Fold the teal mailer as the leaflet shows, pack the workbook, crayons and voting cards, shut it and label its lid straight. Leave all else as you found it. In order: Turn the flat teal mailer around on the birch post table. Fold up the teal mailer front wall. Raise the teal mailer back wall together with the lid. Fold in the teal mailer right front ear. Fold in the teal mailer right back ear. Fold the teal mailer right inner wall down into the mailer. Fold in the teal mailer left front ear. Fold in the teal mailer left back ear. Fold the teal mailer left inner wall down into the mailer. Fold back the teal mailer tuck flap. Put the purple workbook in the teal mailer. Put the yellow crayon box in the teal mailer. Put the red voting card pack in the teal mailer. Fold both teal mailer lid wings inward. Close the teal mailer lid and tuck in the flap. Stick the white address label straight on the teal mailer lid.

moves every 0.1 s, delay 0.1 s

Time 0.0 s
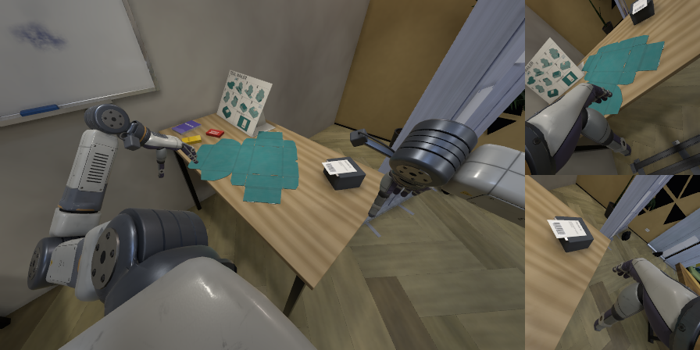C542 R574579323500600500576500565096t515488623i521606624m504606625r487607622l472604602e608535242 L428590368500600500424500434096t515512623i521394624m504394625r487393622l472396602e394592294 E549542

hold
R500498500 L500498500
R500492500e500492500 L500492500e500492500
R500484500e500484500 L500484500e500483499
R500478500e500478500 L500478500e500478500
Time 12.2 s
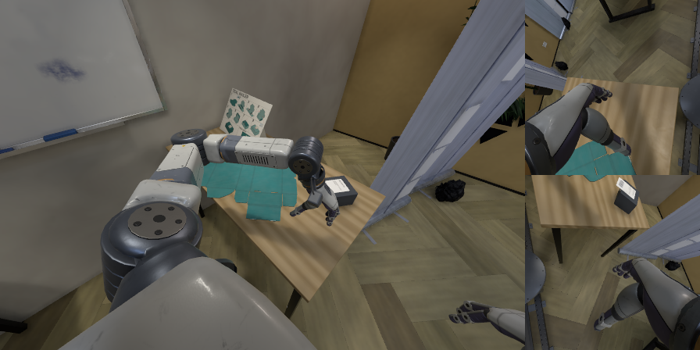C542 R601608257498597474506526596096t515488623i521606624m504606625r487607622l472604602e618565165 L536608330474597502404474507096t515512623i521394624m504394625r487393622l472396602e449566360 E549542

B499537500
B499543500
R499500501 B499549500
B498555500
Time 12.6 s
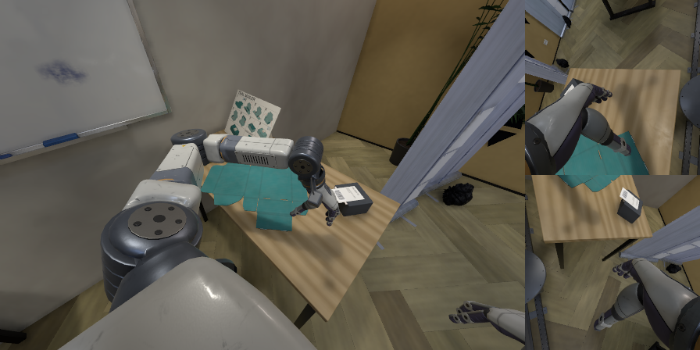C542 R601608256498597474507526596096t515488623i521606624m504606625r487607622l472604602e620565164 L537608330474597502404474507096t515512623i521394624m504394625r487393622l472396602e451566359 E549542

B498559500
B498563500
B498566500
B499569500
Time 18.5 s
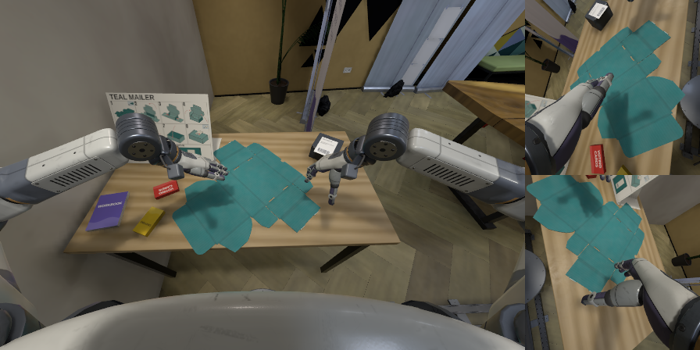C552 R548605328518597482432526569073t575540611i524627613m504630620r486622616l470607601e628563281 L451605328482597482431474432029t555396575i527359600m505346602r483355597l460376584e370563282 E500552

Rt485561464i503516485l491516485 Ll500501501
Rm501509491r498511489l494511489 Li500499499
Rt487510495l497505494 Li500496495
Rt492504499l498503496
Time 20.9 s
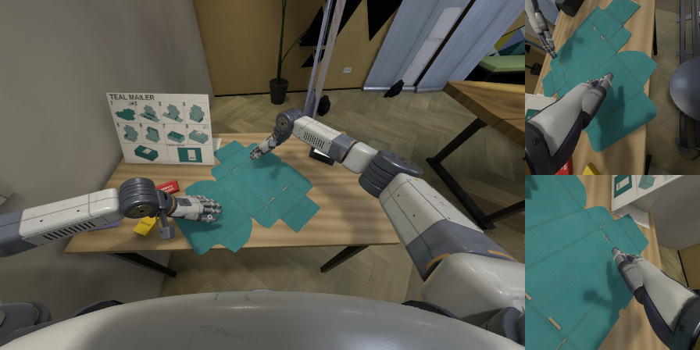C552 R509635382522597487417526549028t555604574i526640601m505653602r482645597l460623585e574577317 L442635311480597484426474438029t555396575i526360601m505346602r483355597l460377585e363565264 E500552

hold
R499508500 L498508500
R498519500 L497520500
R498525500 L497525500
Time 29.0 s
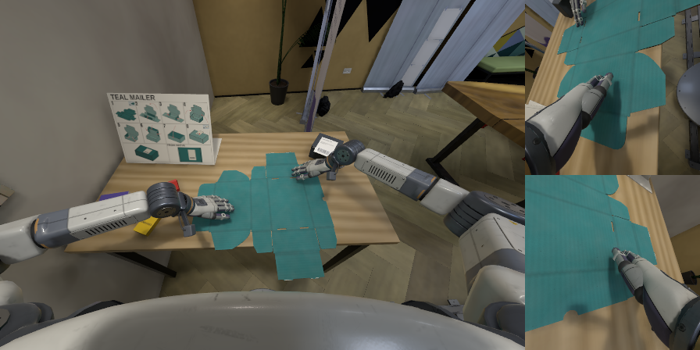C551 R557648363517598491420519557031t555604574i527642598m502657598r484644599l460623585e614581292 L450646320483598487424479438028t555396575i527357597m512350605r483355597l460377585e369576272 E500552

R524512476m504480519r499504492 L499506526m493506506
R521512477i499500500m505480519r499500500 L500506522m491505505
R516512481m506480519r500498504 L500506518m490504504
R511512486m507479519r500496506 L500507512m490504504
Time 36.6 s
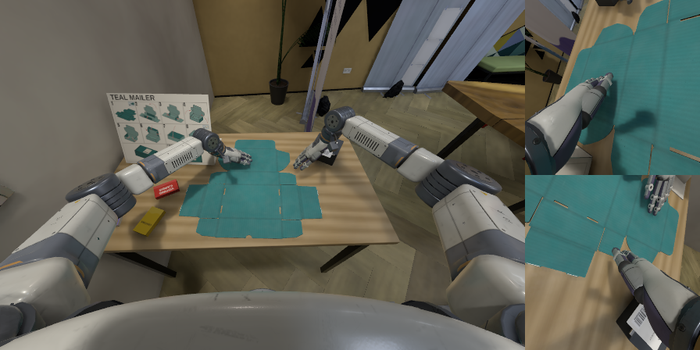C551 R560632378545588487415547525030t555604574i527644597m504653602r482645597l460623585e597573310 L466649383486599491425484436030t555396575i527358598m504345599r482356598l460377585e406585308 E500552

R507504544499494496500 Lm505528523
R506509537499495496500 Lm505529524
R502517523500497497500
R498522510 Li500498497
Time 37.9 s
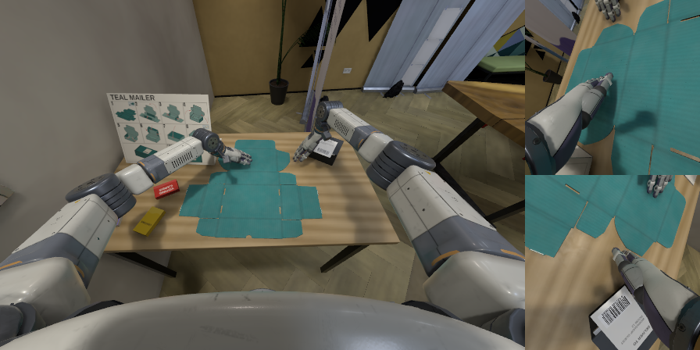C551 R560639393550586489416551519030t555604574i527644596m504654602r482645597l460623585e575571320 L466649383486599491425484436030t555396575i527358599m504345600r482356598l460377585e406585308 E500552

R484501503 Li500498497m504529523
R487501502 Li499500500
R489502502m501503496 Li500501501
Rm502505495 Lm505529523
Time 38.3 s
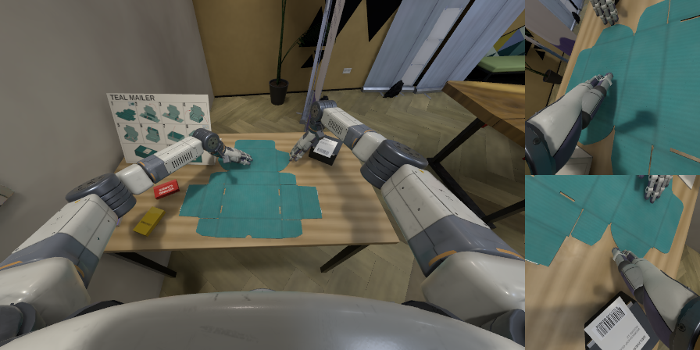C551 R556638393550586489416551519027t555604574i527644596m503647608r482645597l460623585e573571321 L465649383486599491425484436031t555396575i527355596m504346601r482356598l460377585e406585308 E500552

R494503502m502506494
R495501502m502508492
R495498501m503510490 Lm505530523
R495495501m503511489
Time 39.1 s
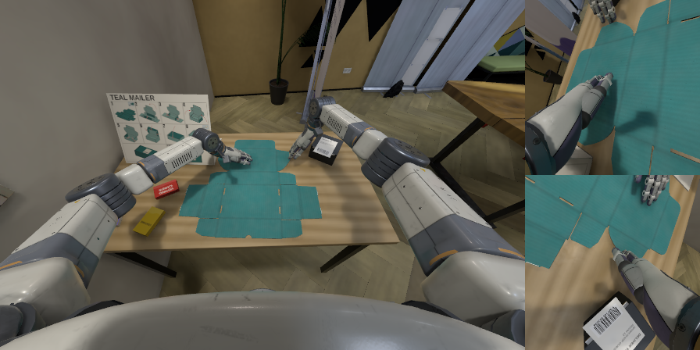C551 R555634393551585489417553520026t555604574i527644596m503646610r482645597l460623585e573569321 L465649383487599491425484436030t555396575i527357597m504346601r482356598l460377585e406585308 E500552

R491487502m504515482
R490488501m503515481
R489489502m503515481 Lm506529523
R487491502m503514481
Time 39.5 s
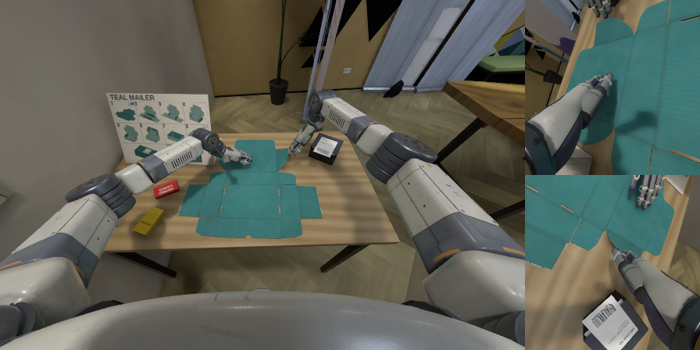C551 R554629393551585489417552520028t555604574i527644597m504650607r482645597l460623585e574567321 L465649383486599491425484436030t555396575i527357597m504346601r482356598l460377585e406585308 E500552

R487493502m502512483
R492493502m501510483
R500491502m499500500
R507490502m498494509
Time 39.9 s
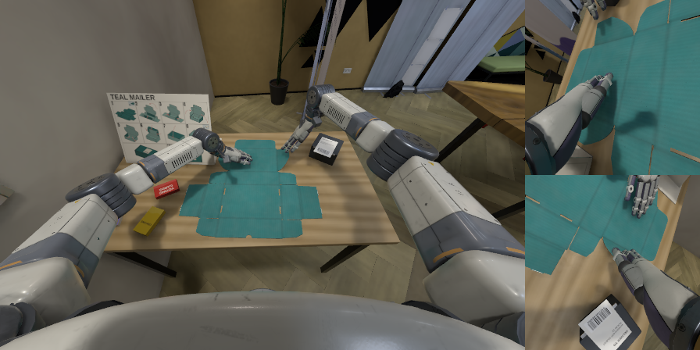C552 R550623393550586489416551519035t555604574i527644596m507664586r482645597l460623585e575564322 L466649383487599491425484436031t555396575i527357597m505345600r482356598l460377585e406585308 E500552

R509492501m498492512 Lm504530523
R506496502m498492511
hold
hold
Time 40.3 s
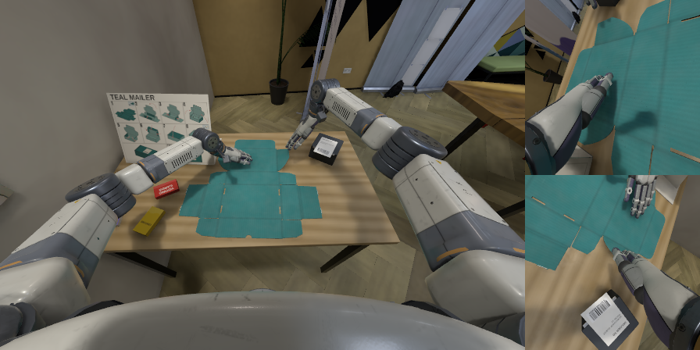C551 R553620393550586489416551519031t555604574i527644597m505656598r482645597l460623585e577563322 L466649383487599491425484436030t555396575i527357597m505346601r482356598l460377585e406585308 E500552

hold
hold
hold
R500503503
Lm504529522
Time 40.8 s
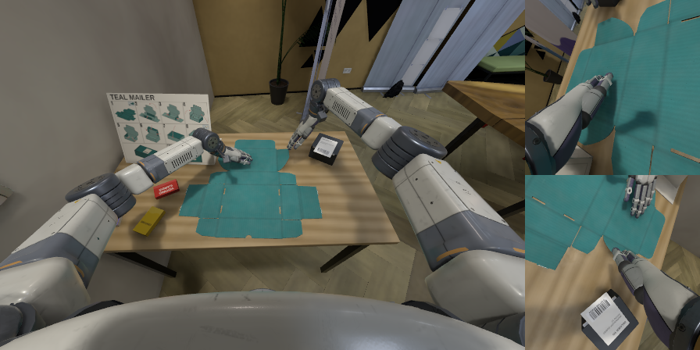C551 R553620393550586489416551519030t555604574i527644596m504653602r482645597l460623585e576563322 L466649383487599491425484436030t555396575i527357597m505346601r482356598l460377585e406585308 E500552

R499503503
Lm504528522
hold
hold
R499504489499496502500 L498511496e513493510
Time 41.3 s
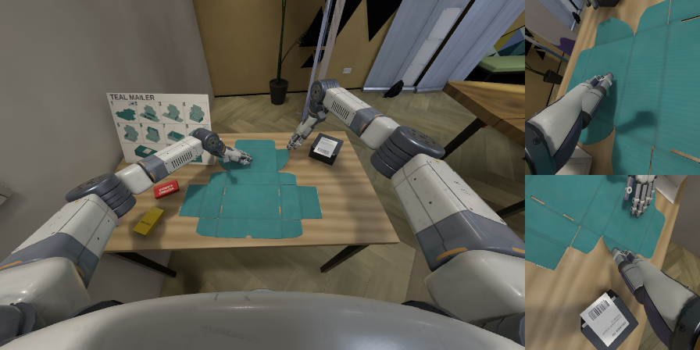C551 R553621393550586489416551519030t555604574i527644596m504653602r482645597l460623585e576563322 L466649383487599491425484436030t555396575i527357597m505346601r482356598l460377585e406585308 E500552

R497507474498492504500 L500503499
R496509460497489506500 L501498500m504527522
R493510452497486508500e543516477 L501497500
R484511451497485509500e533515480 L500496500m502520514
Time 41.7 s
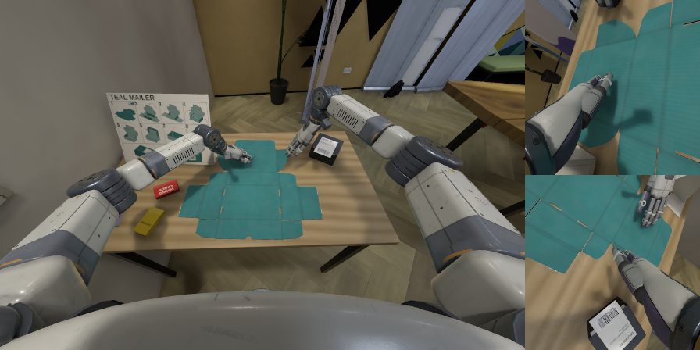C552 R551623383547588493412547509030t555604574i527644596m504653602r482645597l460623585e587568316 L467646383485598489425481436027t555396575i527357597m506354609r482356598l460377585e407582310 E500552

R472513456496485509500e517514486 L499494499m501514509
R461513467496485508500e498515495 L498490499m500510506
R454513476496486507500e486515501 L499486497m499502501
R450513480497487508500e479514505 L500487487497497502500m498490493
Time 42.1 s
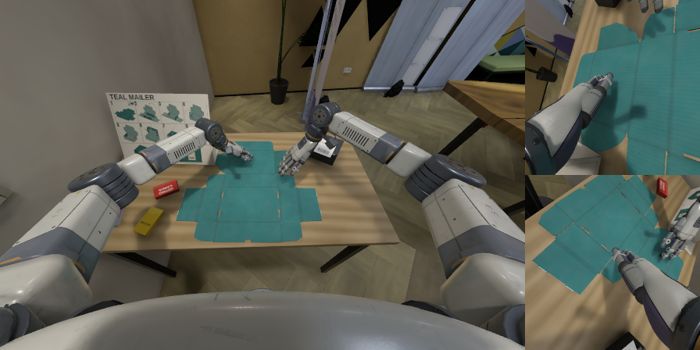C552 R540628365537593498408536486030t555604574i527644597m504653602r482645597l460623585e596574310 L467642383481597485426476438019t555396575i527357597m508369621r482356598l460377585e409580312 E500552

R453515482497488507500 L501492474497493502500m497480485
R468519487498492505500 L501493461497490502500m498482485
R484523493499496502500 L501493453496488502500m499488489
R493521497500499501500 L501493449496486502500m499495494
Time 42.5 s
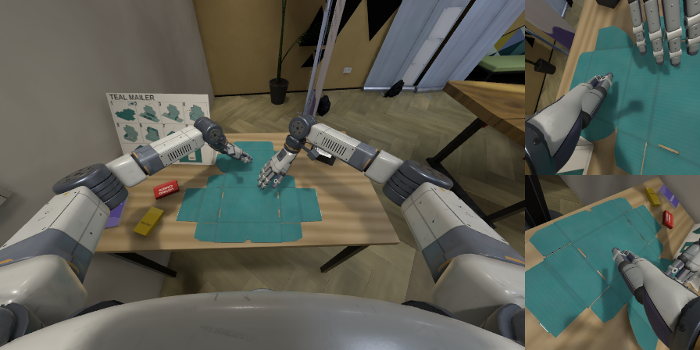C552 R522635357528596500409527470030t555604574i527644597m504653602r482645597l460623585e587580312 L467638373480596480432472432027t556396575i527356597m505352608r482356598l460377585e402579308 E500552

R495518498 L502493449496486502500
R500515500 L503492449496486502500e482499487
R503515501 L503492448496486502500e485498489
R505515502 L503493449495486503500
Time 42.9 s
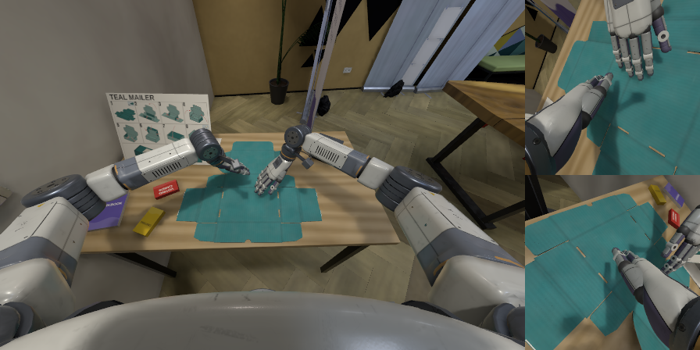C552 R520643356527596500409526469030t555604574i527644597m504653602r482645597l460623585e585584311 L468634351483594472448467421030t555396575i527356597m504347602r482356598l460377585e393579302 E500552

R505515502 L504493449495486503500
R506517503 L508494449495486502500
R506520502 L510495451495487502500
R506521502m498496505r500498502 L514498452495489502500
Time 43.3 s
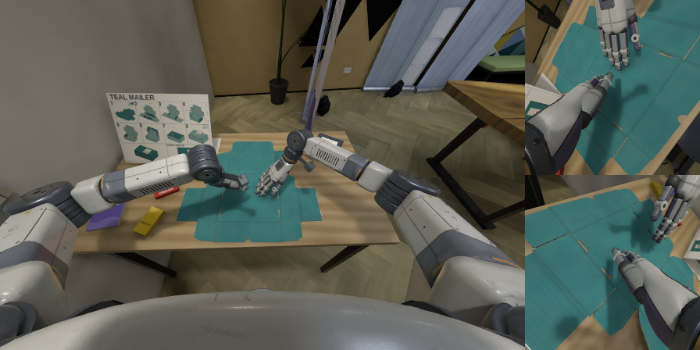C552 R521647358525597500408523469032t555604574i527644597m506658595r483646596l460623585e585586310 L469631328486592463467461414030t555396575i527357597m504347602r482356598l460377585e389580298 E500552

R505521501m497495507r499497504 L518500453496491501500
R504519500m496493510r498496505 L522503454496493501500e520515507
Ri499497503m495491512 L524503457496495501500
Ri499497504m494489514 L526504458496495500500
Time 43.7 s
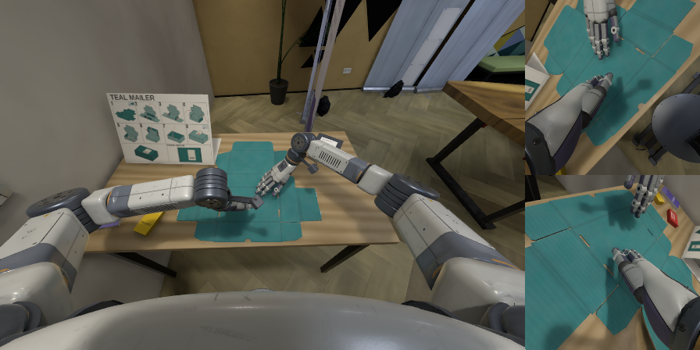C551 R522650359519598500407518469035t555604574i527646593m507662590r484650591l460623585e585588309 L477630307490590457480456413030t555396575i527357597m504347602r482356598l460377585e394586299 E500552

Rm494488516r497494508 L526504457496495500500e532517511
Rm494487517r497493509 L526504457496495500500e535505519
Ri500495506m494485518r497492510 L526503459496495501500e538496525
Rm494484519r497491511 L521503467496496501500e535494520
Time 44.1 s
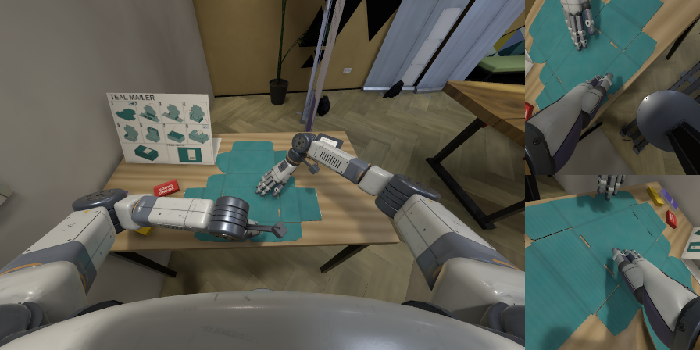C551 R522650359518598500407517468035t555604574i527646594m506661591r483650592l460623585e585588309 L488631288493588452487452413030t555396575i527357597m504347602r482356598l460377585e407592304 E500552

Rm493483519r497490511 L514502477e526496514
Ri500495505m493483519 L507501488498499500500e514498507
Rm493482519r498491510 L502500498499499500500e505499503
Rm493481520r498489511
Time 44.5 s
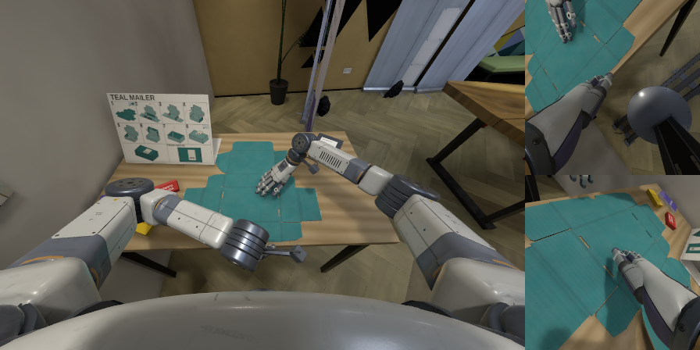C551 R522650359517599500407516468032t555604574i526643597m505659595r482647595l460623585e585588309 L495632276494586449491449415030t555396575i527357597m504347602r482356598l460377585e419590311 E500552

Rm493480520r498489511 L499501503
Ri501497504m493480520r498489511
Ri501498503m493479521
Rm493478521r499489511 L500501504
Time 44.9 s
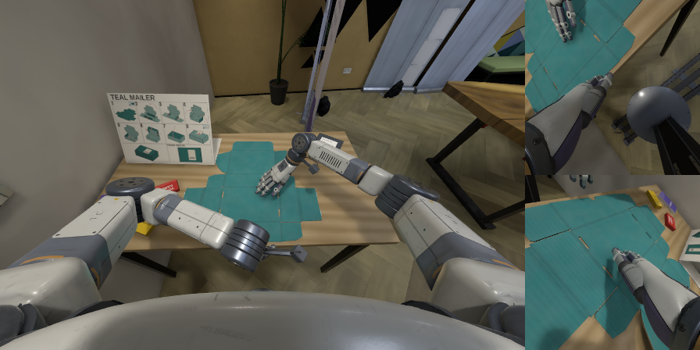C551 R521650359516599500407515467031t555604574i526642599m505657596r482645597l460623585e585588309 L495632276494586449491449415030t555396575i527357597m504347602r482356598l460377585e419590311 E500552

Rm493477522 L500502505
Rm493476522
Rm493475523 L500501504
Rm493475523
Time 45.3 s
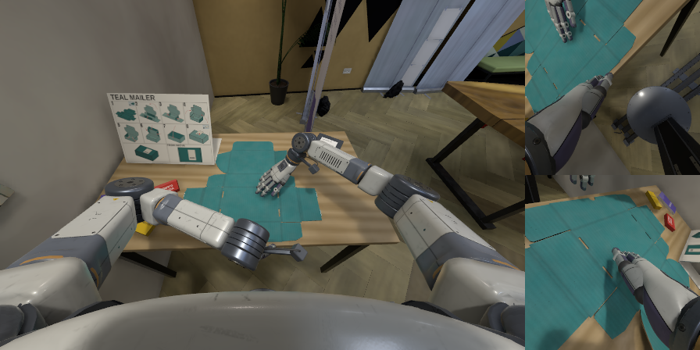C551 R521649359516599500407515467030t555604574i526642599m505657598r482644598l460623585e586588309 L495633277494586449491449415030t555396575i527357597m504347602r482356598l460377585e419590311 E500552

Rm493474523
Rm493472524 L500502502
Ri501499501m493471525 L500510498500499500500
Ri501499500 L500516496500498500500
R507518500 L500516500
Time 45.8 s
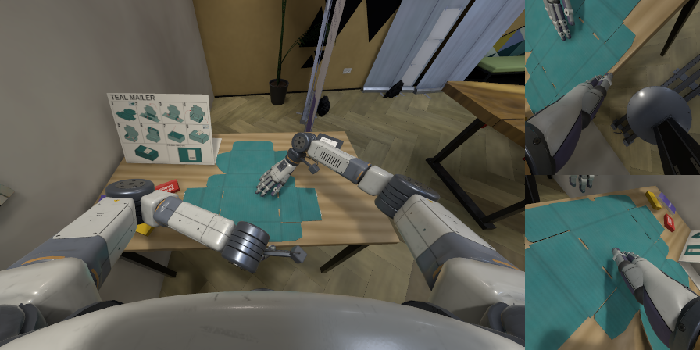C551 R521649359516599500407515467030t555604574i526641600m505656599r482644598l460623585e585588309 L495635275495586449492449414030t555396575i527357597m504347602r482356598l460377585e419591310 E500552

R508519498i501501499r500492508 L500512506
R508519496i501502498 L500506512
R508519494i500502498 L500502516
R507519493m496471524r502493507 L500501519m500499500
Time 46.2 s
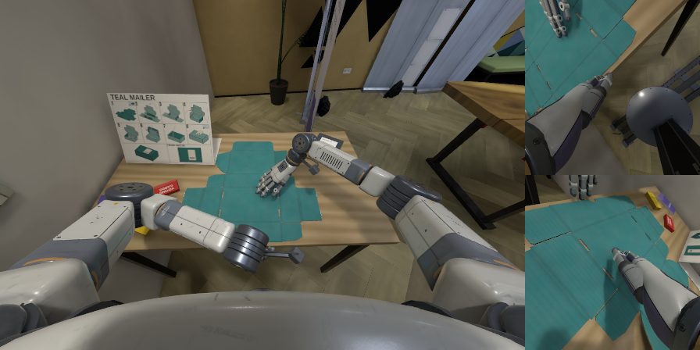C551 R521649358516599500406515468030t555604574i528642598m501655600r479643600l460623585e587588308 L495639278495586450492449414027t555396575i527356597m504352607r482356598l460377585e417592309 E500552

R507519494i499501499 L499502519m501496496
Rm498471523r504495505 L499502515
R506520498 L499501511m500487487
Rm501471523r505496504 L499497509m499482482
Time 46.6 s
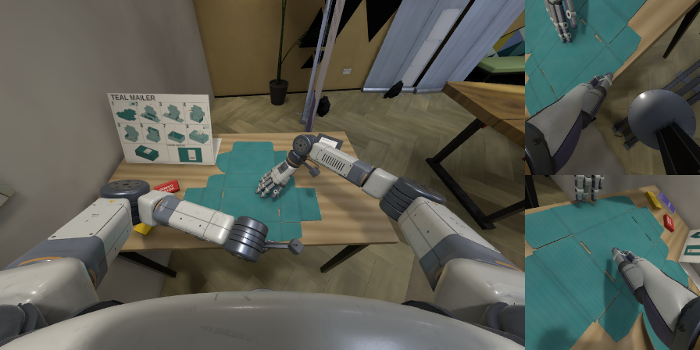C551 R521649357516599501406515470030t555604574i527643597m497654601r479642601l460623585e588589308 L495638281495587450492450414022t555396575i527356597m505362616r482356598l460377585e416591310 E500552

Rm502470523r505497503 L500493508m499480480
Rr506498503 L500489509m498479478
Rm503470523r506498502 L500486509m498483482
Rm503471523r506499501 L500486505m500500501e501491506
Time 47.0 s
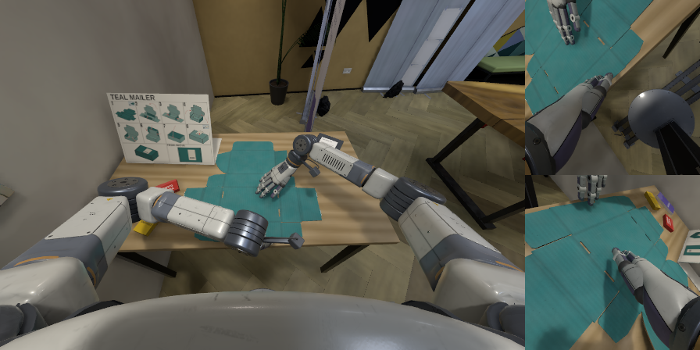C551 R521649356515599500406515470030t555604574i527643597m499654601r481642601l460623585e588589307 L495634283495586449493449414032t555396575i527357597m504342596r482356598l460377585e416589310 E500552

Rm504470523r506498502 L500486505m500505507e501488508
Rr504499501 L500486507e501482511
Rm505471523r503500501 L500486506499500500500e502480511
Rm505471523r502500500 L501487500m500501501e504484509
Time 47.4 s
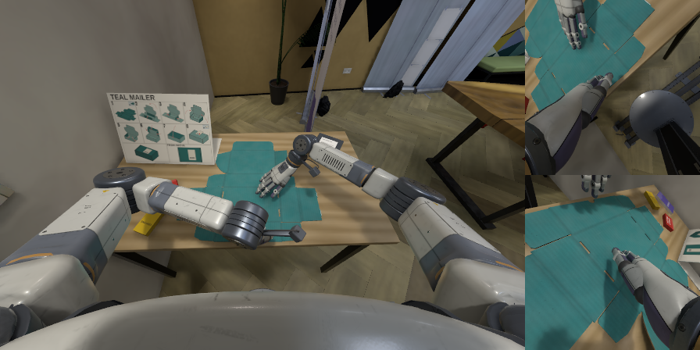C551 R521649356515599500406515470030t555604574i527643597m500654600r485643600l460623585e588589307 L495628284495586449493449414030t555396575i527357597m504346601r482356598l460377585e416584313 E500552

Rm506471524r501500500 L501490491e507486509
Rm506471524r500496504 L500498482e510491508
Rm507471524r499500499 L500506480e510500504
Rr498501498 L500506488
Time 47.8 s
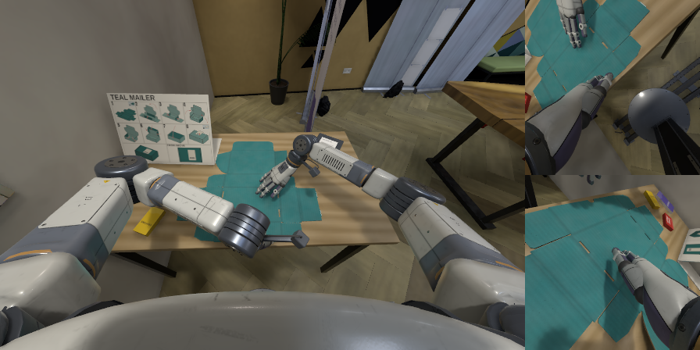C551 R521649356515599500406515470030t555604574i527643597m501654600r486643601l460623585e588589307 L495625279496586449492449414030t555396575i527356597m504347602r482356598l460377585e419578317 E500552

Rm508471523
Rr497501497
Rm508470524r496501497 L500501502
Rm509470524r496501497
Rr495501496
L500501502
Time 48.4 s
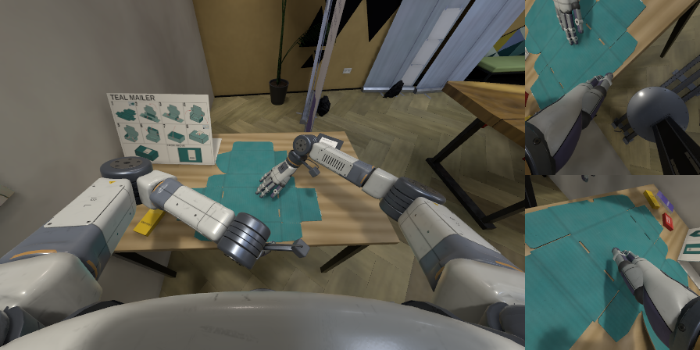C551 R521649356516599500406515471030t555604574i527643597m502655600r485643600l460623585e588589307 L495626276495586449492449414030t555396575i527356597m504347602r482356598l460377585e421579317 E500552

Rm509469524r496501495
Rm509469524r499501498
Rm509469524r501499503
Rr502500503
